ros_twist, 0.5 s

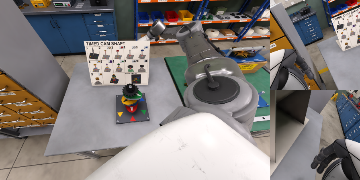R 698 -557 90, 0 1 -100, 67 75 0, 53, tips 13 16 134, 25 86 135, 7 85 135, -11 43 72. L 460 333 368, -11 -20 -97, -89 46 0, 34, tips 14 -16 125, 16 -86 126, 7 -47 80, -11 -44 71. Base. Head -37 53. Camera 114 -46 615, 47 -36 -80, -61 -79 0

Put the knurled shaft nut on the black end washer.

right_twist: {linear: {x: -0.002, y: 0.010, z: -0.045}, angular: {x: 0.00, y: 0.00, z: 0.00}}
right_gripper: {position: 0.053}
right_thumb: {thumb_x: 0.000, thumb_y: 0.000, thumb_z: 0.000}
right_index: {index_x: 0.000, index_y: 0.000, index_z: 0.000}
right_middle: {middle_x: 0.000, middle_y: 0.000, middle_z: 0.000}
right_ring: {ring_x: 0.000, ring_y: 0.000, ring_z: 0.000}
left_twist: {linear: {x: 0.000, y: 0.000, z: 0.000}, angular: {x: 0.00, y: 0.00, z: 0.00}}
left_gripper: {position: 0.034}
left_thumb: {thumb_x: 0.000, thumb_y: 0.000, thumb_z: 0.000}
left_index: {index_x: 0.000, index_y: 0.000, index_z: 0.000}
left_middle: {middle_x: 0.000, middle_y: 0.000, middle_z: 0.000}
left_ring: {ring_x: 0.000, ring_y: 0.000, ring_z: 0.000}
cmd_vel: {linear: {x: 0.000, y: 0.000}, angular: {z: 0.000}}
head: {pan: 0.00, tilt: 0.00}
